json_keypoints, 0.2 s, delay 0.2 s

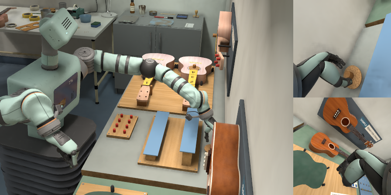R 382 -434 287, 0 1 -100, 97 -25 0, 0, tips 17 37 67, 15 39 104, 5 37 62. L 717 160 41, 0 0 -100, -95 30 0, 40, tips 12 -13 105, 20 -66 105, 5 -66 105. Base. Camera 819 -1078 934, -28 83 -49, 95 32 2
{"right": {"points": [381.3, -434.8, 406.9, 371.8, -431.6, 286.9, 391.2, -436.6, 286.9], "thumb": [17.3, 37.1, 67.3], "index": [14.9, 38.7, 104.1], "middle": [5.1, 36.6, 62.4]}, "left": {"points": [716.6, 159.9, 160.6, 688.0, 169.2, 40.6, 745.5, 151.2, 40.6], "thumb": [12.3, -13.0, 104.7], "index": [20.1, -65.9, 105.5], "middle": [5.4, -65.6, 105.2]}, "base": [0.0, 0.0, 0.000]}

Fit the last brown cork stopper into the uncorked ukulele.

{"right": {"points": [381.3, -434.8, 406.8, 371.8, -431.7, 286.8, 391.1, -436.8, 286.8], "thumb": [17.3, 37.2, 67.0], "index": [14.6, 40.4, 105.3], "middle": [5.2, 37.0, 62.2]}, "left": {"points": [717.3, 163.2, 136.2, 696.3, 170.1, 16.2, 738.6, 156.9, 16.2], "thumb": [12.3, -21.0, 104.7], "index": [20.1, -56.5, 105.5], "middle": [5.4, -57.2, 105.2]}}
